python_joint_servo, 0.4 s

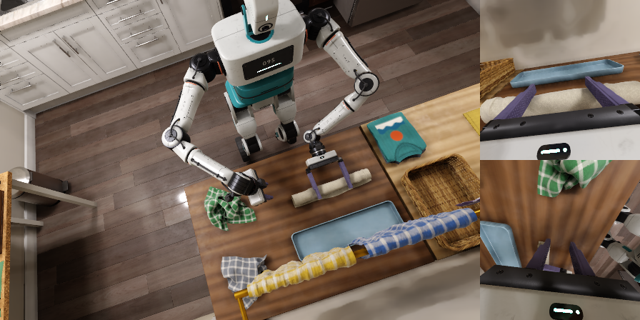R joints 84 41 -82 78 100 -81 -52, 549 -177 921, 1 34 -94, -100 3 0, 50. L joints 75 20 -125 91 -17 -77 -53, 638 96 849, 99 -3 -16, -3 -100 0, 128. Torso joints 346. Base. Camera 790 -227 1976, -37 -1 -93, 33 93 -14
right.servo_j([1.467, 0.712, -1.423, 1.368, 1.749, -1.421, -0.906])
right.gripper.move(0.050)
left.servo_j([1.310, 0.344, -2.180, 1.589, -0.301, -1.345, -0.920])
left.gripper.move(0.128)
torso.move(0.346)
base.move(0.000, 0.000, 0.000)

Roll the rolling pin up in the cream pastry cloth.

right.servo_j([1.467, 0.709, -1.423, 1.363, 1.750, -1.422, -0.908])
left.servo_j([1.299, 0.301, -2.156, 1.427, -0.281, -1.215, -0.907])
